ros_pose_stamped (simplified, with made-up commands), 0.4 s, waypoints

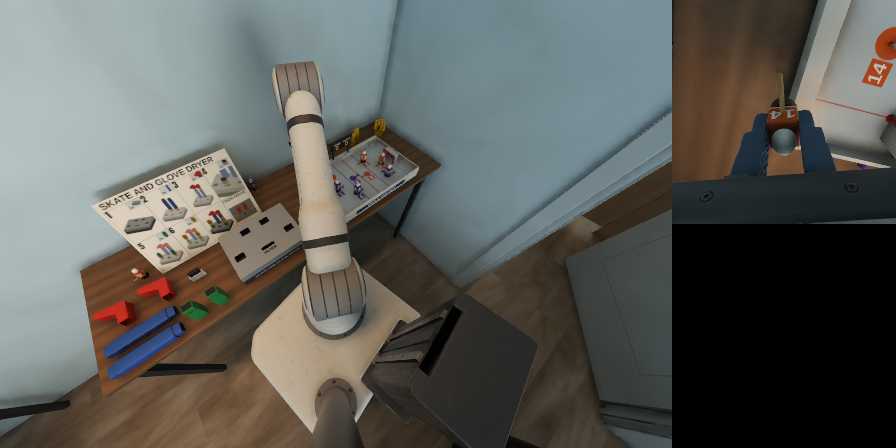R 572 -393 893, 0 0 -100, -99 -16 0, 23. Base. Head -49 58. Camera -31 98 1584, 35 -40 -85, -76 -65 0
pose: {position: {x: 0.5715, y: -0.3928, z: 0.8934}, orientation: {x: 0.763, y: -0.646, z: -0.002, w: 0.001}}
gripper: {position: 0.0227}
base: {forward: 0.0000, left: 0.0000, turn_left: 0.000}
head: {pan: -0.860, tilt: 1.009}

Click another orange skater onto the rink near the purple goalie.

pose: {position: {x: 0.5479, y: -0.4061, z: 0.8946}, orientation: {x: 0.561, y: -0.828, z: -0.003, w: 0.003}}
gripper: {position: 0.0004}
base: {forward: -0.0001, left: 0.0000, turn_left: 0.000}
